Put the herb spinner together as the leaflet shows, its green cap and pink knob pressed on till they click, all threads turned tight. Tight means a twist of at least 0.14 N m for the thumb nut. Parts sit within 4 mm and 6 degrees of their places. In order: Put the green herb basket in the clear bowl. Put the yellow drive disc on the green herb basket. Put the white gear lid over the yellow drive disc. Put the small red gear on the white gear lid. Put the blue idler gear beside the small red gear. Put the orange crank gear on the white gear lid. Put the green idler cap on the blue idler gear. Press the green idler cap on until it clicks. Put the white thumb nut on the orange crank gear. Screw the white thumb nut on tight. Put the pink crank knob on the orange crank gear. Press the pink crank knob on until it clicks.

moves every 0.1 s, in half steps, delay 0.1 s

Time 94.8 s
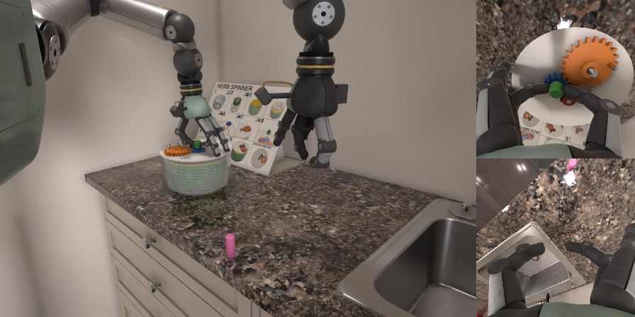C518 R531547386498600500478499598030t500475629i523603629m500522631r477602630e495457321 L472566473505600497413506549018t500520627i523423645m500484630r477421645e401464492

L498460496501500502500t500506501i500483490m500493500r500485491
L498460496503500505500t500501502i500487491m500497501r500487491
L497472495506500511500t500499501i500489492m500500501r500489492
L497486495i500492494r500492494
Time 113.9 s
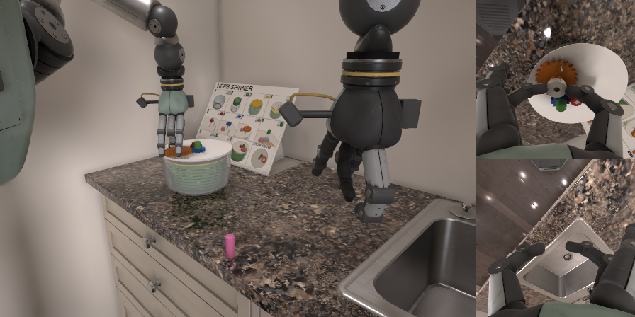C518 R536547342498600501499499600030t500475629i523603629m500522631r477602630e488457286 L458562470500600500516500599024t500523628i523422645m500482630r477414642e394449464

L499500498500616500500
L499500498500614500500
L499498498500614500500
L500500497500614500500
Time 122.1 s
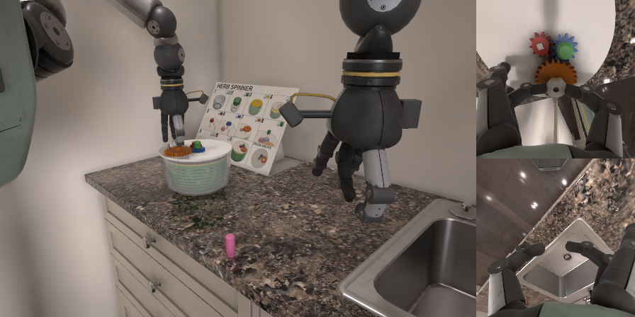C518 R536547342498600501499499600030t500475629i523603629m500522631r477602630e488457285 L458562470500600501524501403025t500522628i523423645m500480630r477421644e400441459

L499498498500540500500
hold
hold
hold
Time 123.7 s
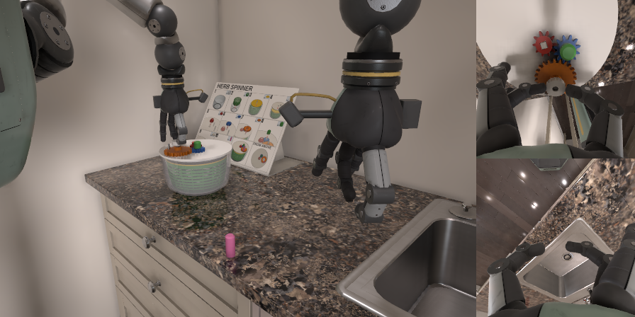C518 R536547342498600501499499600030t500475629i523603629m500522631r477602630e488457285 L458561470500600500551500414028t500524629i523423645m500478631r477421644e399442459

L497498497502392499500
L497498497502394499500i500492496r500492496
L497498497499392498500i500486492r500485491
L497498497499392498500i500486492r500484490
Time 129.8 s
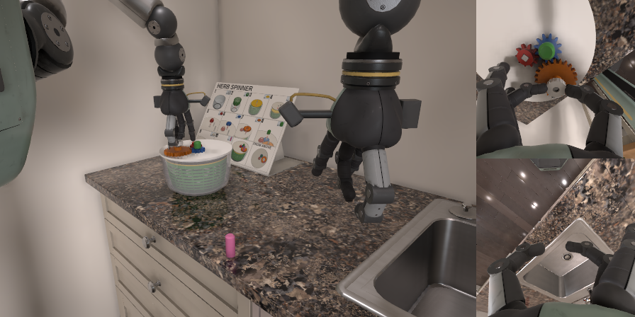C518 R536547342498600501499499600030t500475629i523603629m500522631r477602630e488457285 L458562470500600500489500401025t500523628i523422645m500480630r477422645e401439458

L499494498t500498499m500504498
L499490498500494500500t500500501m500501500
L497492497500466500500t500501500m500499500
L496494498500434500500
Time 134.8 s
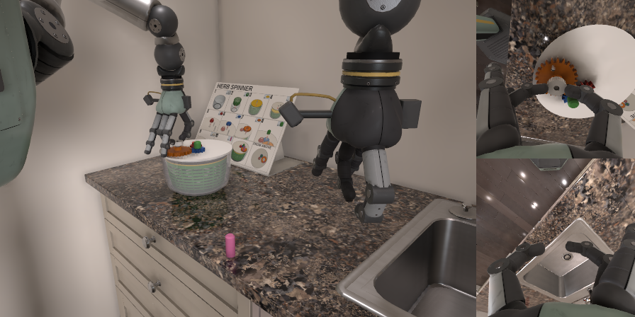C518 R536547342498600501499499600030t500475629i523603629m500522631r477602630e488457286 L458561470499600500559500581024t500523628i523412640m500482630r477421645e394450464

L497498500500614500500
L499500498500616500500
L499500498502614499500
L499498498502614499500
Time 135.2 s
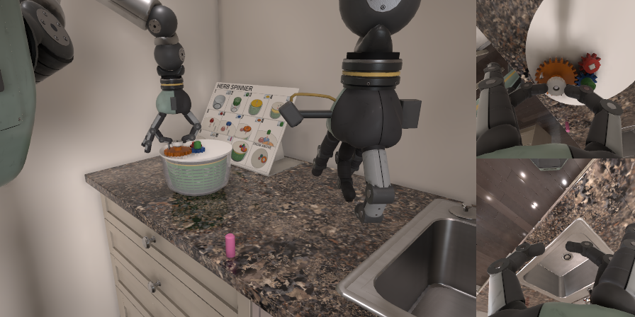C518 R536547342498600501499499600030t500475629i523603629m500522631r477602630e488457286 L458561470500600500600500508024t500522628i523411640m500481630r477422645e395447462

L499498498501616502500
L499500498501614502500
L499498498500616500500
L499498498500614500500
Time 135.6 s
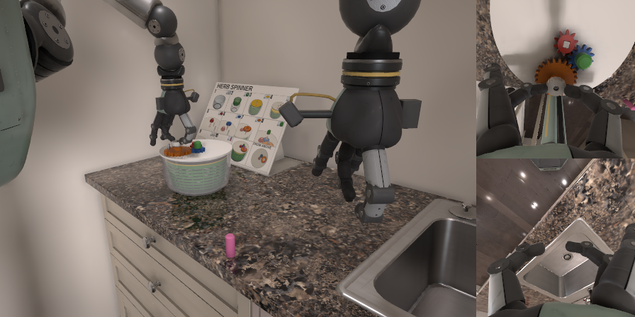C518 R536547342498600501499499600030t500475629i523603629m500522631r477602630e488457286 L458561470500600500571500430024t500522628i523411640m500481630r477422645e398443460

L499500498500604500500
L499498498501584502500
L499498498500556500500
L499500498500526500500
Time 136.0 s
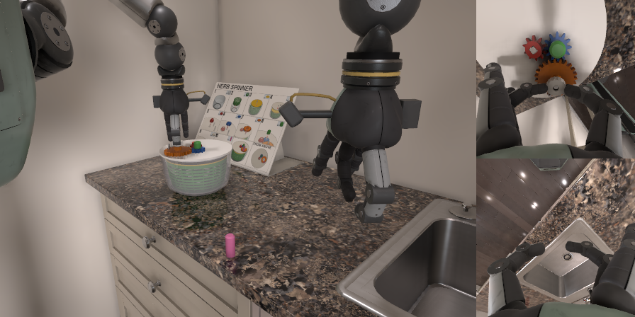C518 R536547342498600501499499600030t500475629i523603629m500522631r477602630e488457286 L458561470499600500509500400024t500522628i523411640m500481630r477422645e401440458

hold
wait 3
L496498498t500498499m500504499
L496496498500496500500t500501500m500501500
L495496497502476499500m500499500
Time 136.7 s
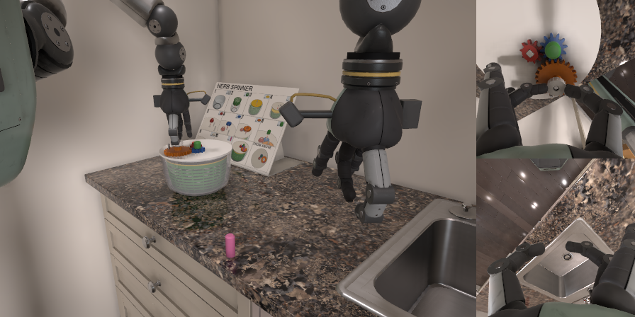C518 R536547342498600501499499600030t500475629i523603629m500522631r477602630e488457286 L458561470500600500503500400024t500523629i523411640m500481630r477422645e401439458

L495498497500454497500t500501500
L495500497499442498500t500501500m500498500
L497504497500446500500t500502500m500498500
L499504498500468500500t500503500m500497500
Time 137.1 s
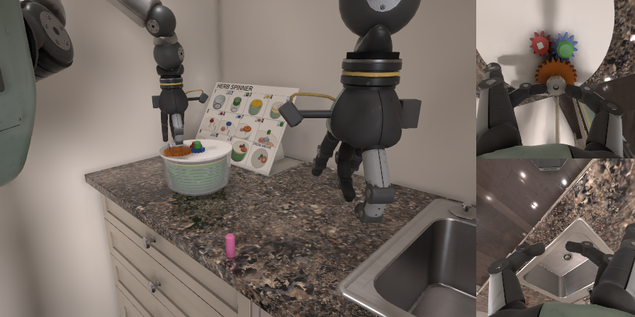C518 R536547342498600501499499600030t500475629i523603629m500522631r477602630e488457285 L458561470500600500536500407027t500523628i523411640m500479630r477422645e399440458

L499502498500488500500t500503500
hold
L497500497i500496497m500499500r500493496
Li500493495r500486492
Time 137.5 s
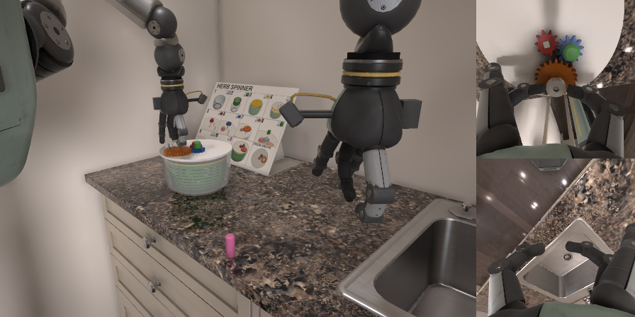C518 R536547342498600501499499600030t500475629i523603629m500522631r477602630e488457285 L458562470500600500545500411032t500526628i523411640m500477630r477422645e399441459

Li500493494m500499501r500484491
Lt500497501i500489491m500501501r500481487
Lt500494501m500504501
Lm500505500
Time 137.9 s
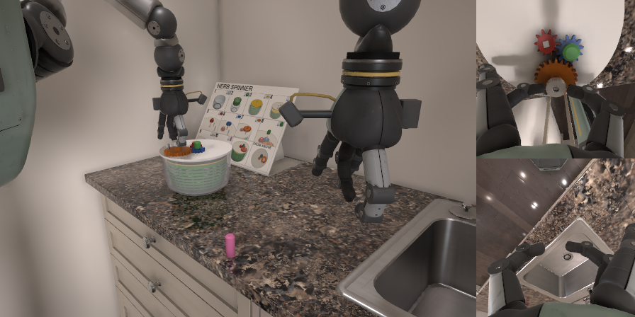C518 R536547342498600501499499600030t500475629i523603629m500522631r477602630e488457285 L458562470500600500545500411031t500525629i523403634m500477631r477402633e399441459

Lt500498500m500505500
Lt500497498i500499499m500507497
Lt500488493i500502502m500522487r500503502
Lt500479486i500505504m500532475r500506505
Lt500477485i500507506m500534473r500506505
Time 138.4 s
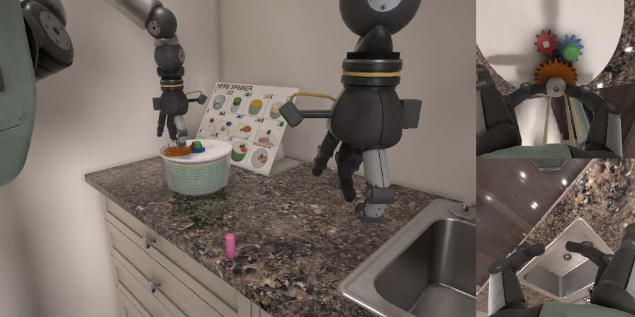C518 R536547342498600501499499600030t500475629i523603629m500522631r477602630e488457285 L458562470500600500545500411024t500522629i523399631m500481630r477398630e399442459

Lt500476485i500507505m500535473r500506505
Li500506505r500506505
Lt500477485i500507505m500535473r500507505
L497502500t500478486i500507504m500534475r500506504
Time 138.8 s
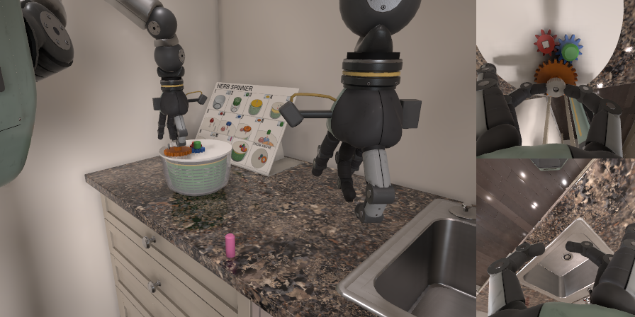C518 R536547342498600501499499600030t500475629i523603629m500522631r477602630e488457285 L458562470500600500545500411024t500521629i523407637m500480631r477406636e399441459

L499506498t500479487i500504503m500532476
L500510500500506500500t500480488i500503502m500531478r500504502
L500514500500512500500t500481489i500503502m500531479r500504502
L500514500500524500500i500500499r500505502
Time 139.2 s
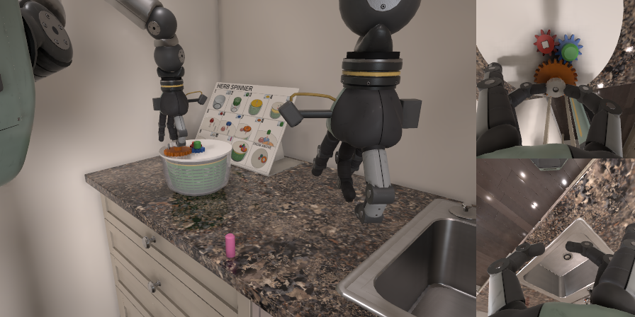C518 R536547341498600501499499600030t500475629i523603629m500522631r477602630e488457286 L458562470500600500543500410024t500521628i523413641m500480630r477412640e400442460

L500512500500534500500t500480488i500499499m500532478r500505503
L500512500498538501500t500479488i500501500m500533477r500505503
L498510501498538501500i500505502m500533476r500505502
L498508501500538500500t500478487m500534475r500502501
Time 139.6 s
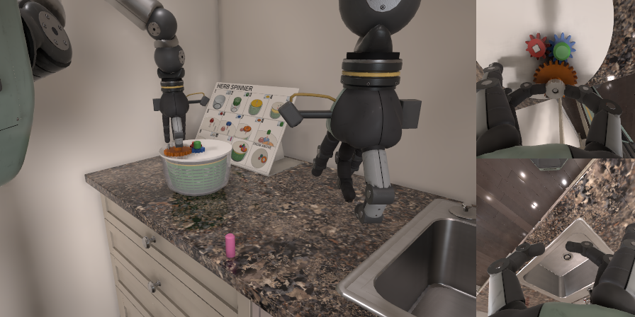C518 R536547342498600501499499600030t500475629i523603629m500522631r477602630e488457286 L458563470500600500523500403023t500521627i523414641m500481629r477418644e401441460

L498508501502536499500i500505502m500535475r500501500
L498508501501524502500i500504502r500501500
L499508498501510502500
Lm500534477
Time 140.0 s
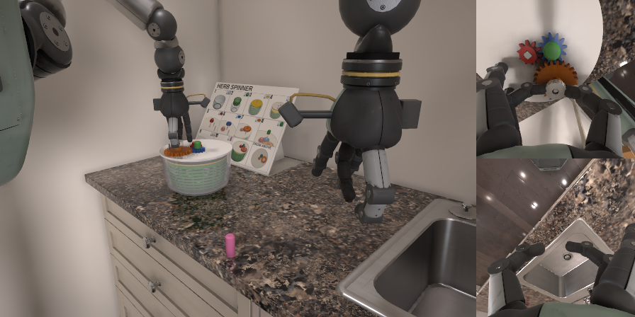C518 R536547342498600501499499600030t500475629i523603629m500522631r477602630e488457286 L458563470500600500501500400022t500521627i523420644m500481629r477421645e402441459

hold
Lt500483492m500528484
L497504500t500494498m500511496
L497500500t500501500m500501501
L497498500m500501500
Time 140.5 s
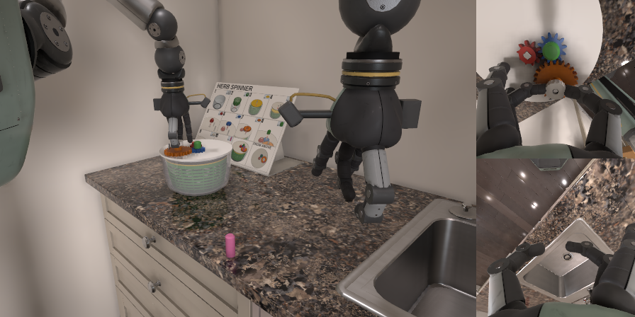C518 R536547342498600501499499600030t500475629i523603629m500522631r477602630e488457286 L458563470500600500501500400023t500521627i523422645m500481629r477422645e402440459

L497496500m500501500
Lt500500499m500500499
L496494498t500502499m500498499
L497492497t500506501i500492496m500494500r500492496
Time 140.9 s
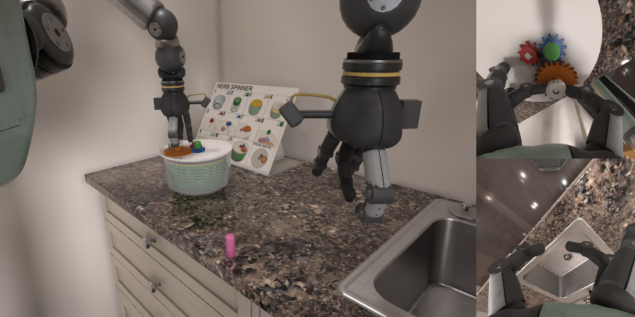C518 R536547342498600501499499600030t500475629i523603629m500522631r477602630e488457286 L458563471500600500500500400026t500523627i523422645m500480630r477422645e401440458

L499486498t500506502i500485491m500494500r500486492
L499464498i500484490m500496501r500486492e481496493
L499436493500502500500t500501501i500485490r500487492e461502492
L508420472500506500500i500489492r500490493e455514500
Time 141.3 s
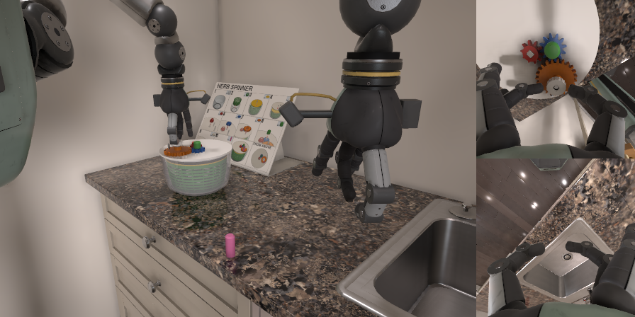C518 R536547342498600501499499600030t500475629i523603629m500522631r477602630e488457285 L458559471500600500500500400037t500529628i523410638m500474630r477411639e399439457

L519422446500510500500r500491493e468524512
L535454415500518500500i500496497e508522522
L548490390503526500500i500497498r500496497
L553508380503532500500
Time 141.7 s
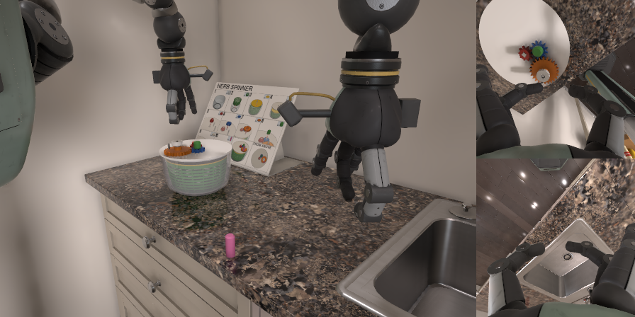C518 R536547342498600501499499600030t500475629i523603629m500522631r477602630e488457285 L463545460501600501491501400038t500528629i523399630m500473630r477399631e393442458

L554510376503536500500
L551508379502538499500e606494506
L551508379502542499500e616480484
L551506376500542497500
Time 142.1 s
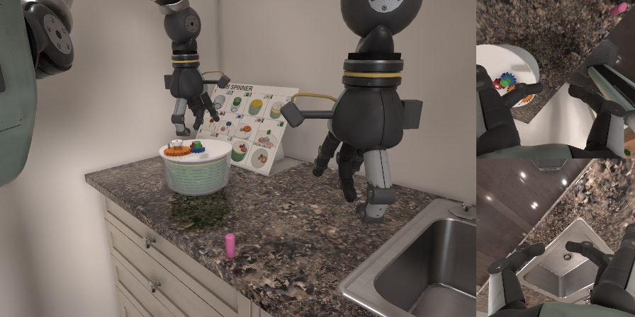C518 R536548342498600501499499600030t500475629i523603629m500522631r477602630e488457286 L474547435501600504466504406037t500528629i523397629m500473630r477397629e412442462

L551508376500540497500e626482460
L553514378500538497500e636500459
L553526380500534497500e639520456
L544552398499526498500e633526446
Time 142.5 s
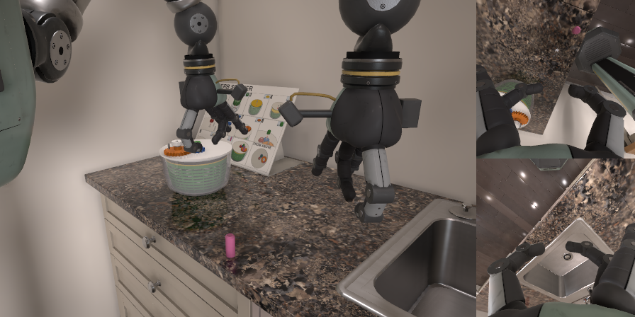C518 R536547342498600501499499600030t500475629i523603629m500522631r477602630e488457286 L486549409503600505440506420037t500528629i523397629m500473630r477397629e439438453

L534580417499516498500e627540445
L521600448499508498500e615578474
L509610474e595598494
L502592493
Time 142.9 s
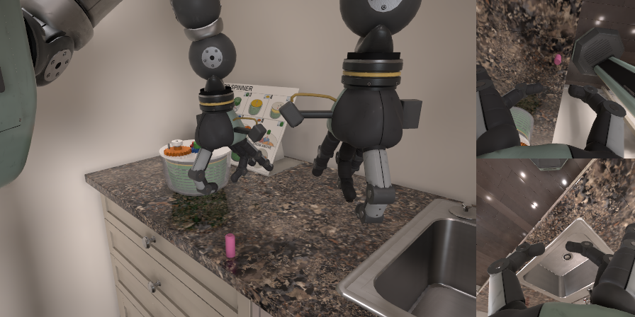C518 R536547342498600501499499600030t500475629i523603629m500522631r477602630e488457286 L493565391503600505430506429037t500528629i523397629m500473630r477397629e467448443

L499564498
L497534500
hold
L497500497
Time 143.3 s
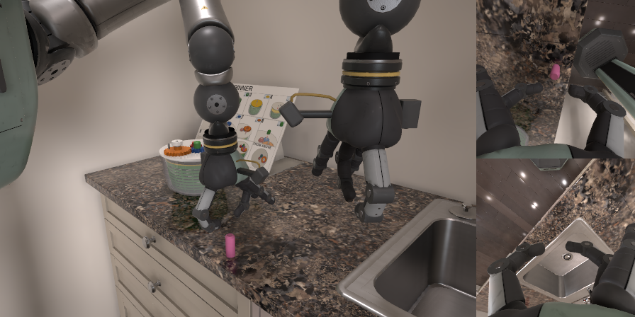C518 R536547342498600501499499600030t500475629i523603629m500522631r477602630e488457286 L494580391504600504430506429037t500528629i523397629m500473630r477397629e476458441

hold
hold
hold
L503518500t500499500m500501500
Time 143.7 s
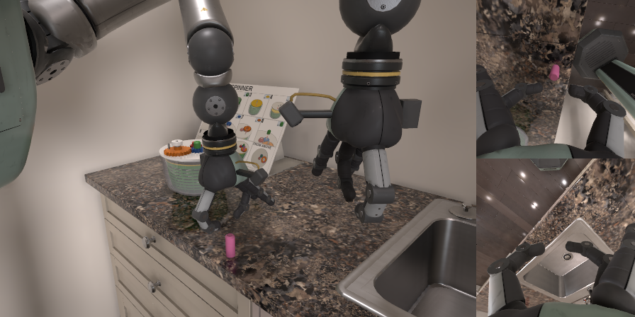C518 R536547342498600501499499600030t500475629i523603629m500522631r477602630e488457286 L494580391504600504430506429037t500528629i523397629m500473630r477397629e476459441

L505540503500498500500t500498499m500503499
L504548502t500493498i500502502m500512496r500502502
L500542500t500499500i500500499m500501500r500500499
L499524498t500494498i500502501m500508497r500501501
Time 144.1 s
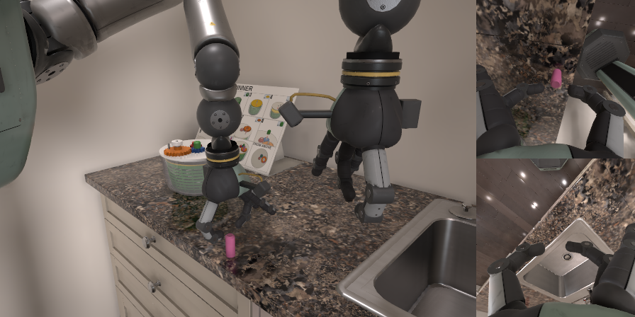C518 R536547342498600501499499600030t500475629i523603629m500522631r477602630e488457286 L495587391504600504430505429031t500526628i523398630m500477629r477398630e480463440

L496508498t500501501i500498498m500496502r500498498
Li500498498
Li500497498
Lt500499501i500496497m500501501r500498498
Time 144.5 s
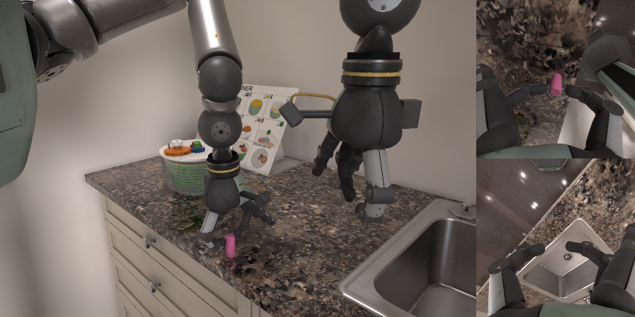C518 R536547342498600501499499600030t500475629i523603629m500522631r477602630e488457285 L495591391504600504430506429028t500524628i523401632m500479630r477399631e481465440

Lt500494500m500504500
Lm500505500
Lt500495500m500505500
Lt500497500m500505500
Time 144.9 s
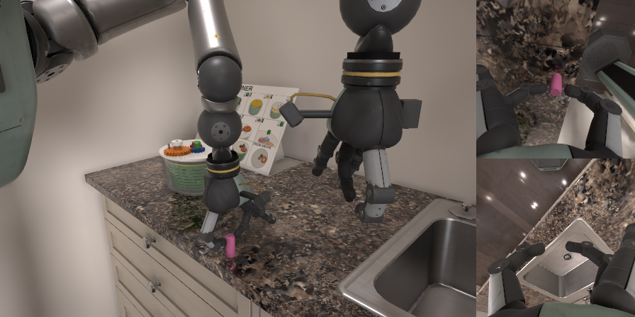C518 R536547342498600501499499600030t500475629i523603629m500522631r477602630e488457286 L495591391504600504430506429023t500521629i523399631m500480630r477400631e481465440

Lt500498500m500504500
Lt500497500
Lt500501500m500501500
Lt500499498i500500499m500504498r500499499
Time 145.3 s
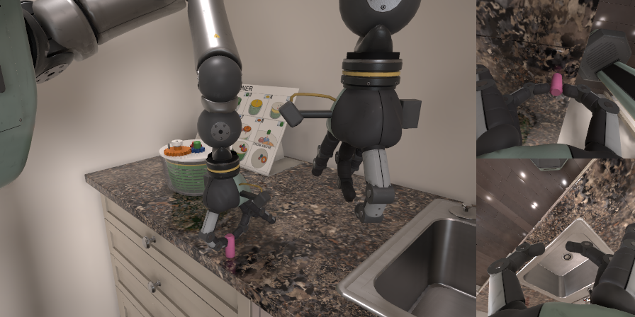C518 R536547342498600501499499600030t500475629i523603629m500522631r477602630e488457286 L495591391504600504430506429017t500519629i523399631m500484631r477400631e481465440

Lt500498498i500504503m500506497r500503502
Li500507505r500506505
Lt500496499i500506505m500506498r500506505
L499492498i500503502r500505503
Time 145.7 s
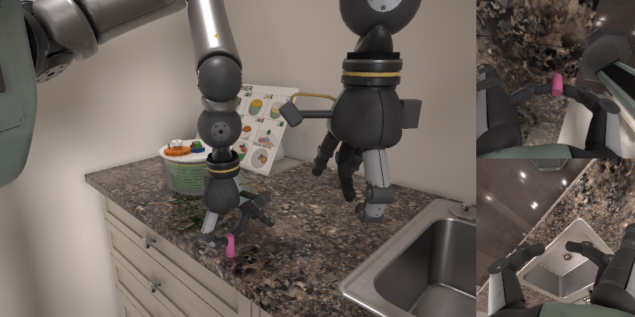C518 R536547342498600501499499600030t500475629i523603629m500522631r477602630e488457286 L495591391504600504430506429015t500519628i523406636m500486630r477405636e481465440

L498470501i500501501r500504503e487488509
L497444508500498500500i500501501r500503502e469472522
L492426536500490500500i500503502r500505503e441462545
L488420566500482500500i500502501r500502501e416466568
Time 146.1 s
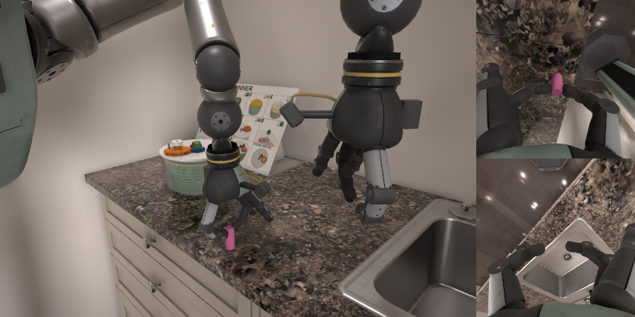C518 R536548342498600501499499600030t500475629i523603629m500522631r477602630e488457286 L495585392504600504431505428015t500518629i523409639m500486630r477410639e477462442

L488424587500474500500r500502501e399480579
L486432597501468502500r500503502e395498580
L483436599501462502500
L479438601503458500500
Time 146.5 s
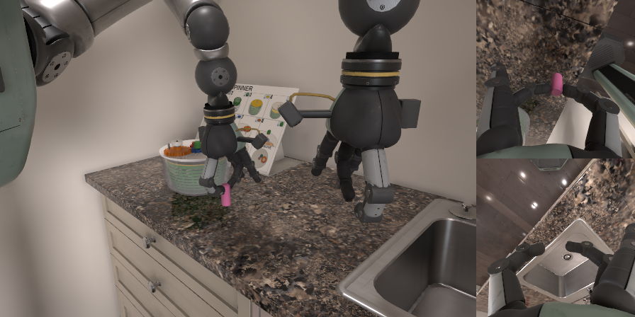C518 R536547342498600501499499600030t500475629i523603629m500522631r477602630e488457286 L493569410503600504445505417015t500518629i523415643m500486630r477413641e456458460

L469442598503454500500m500506497r500501500
L460448598503452500500
L459462581501460502500e422548536
L462474560501470502500r500502501e438504511
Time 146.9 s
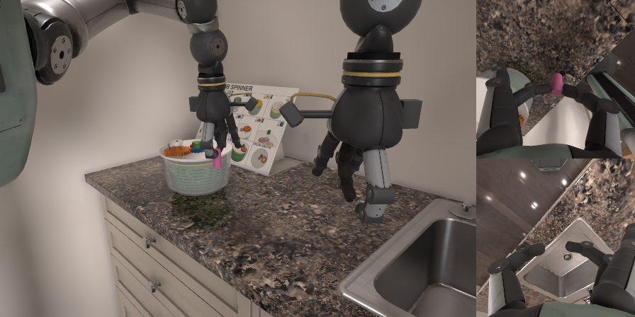C518 R536547342498600501499499600030t500475629i523603629m500522631r477602630e488457285 L487556431502600505475505403015t500518629i523416643m500486630r477416643e431468474

L465478551504474502500r500504502e445474497
L462478548504474502500e441460490
L452478555503470500500e424438479
L439480564500468500500e412416460
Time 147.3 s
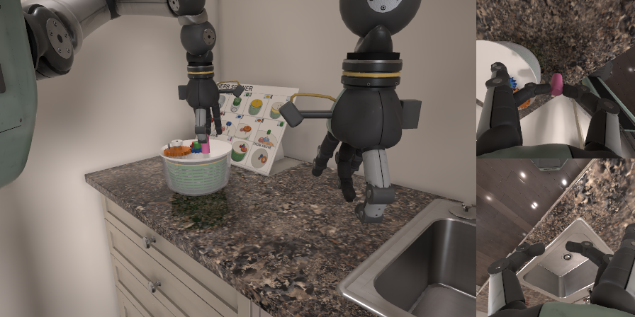C518 R536548342498600501499499600030t500475629i523603629m500522631r477602630e488457285 L480552443500600505496505400015t500518629i523416643m500486630r477419644e417467475

L427480571500466500500e409410444
L419480578501466502500r500502500e413438448
L416482580501468502500e415466457
L421488574500472500500e424488468
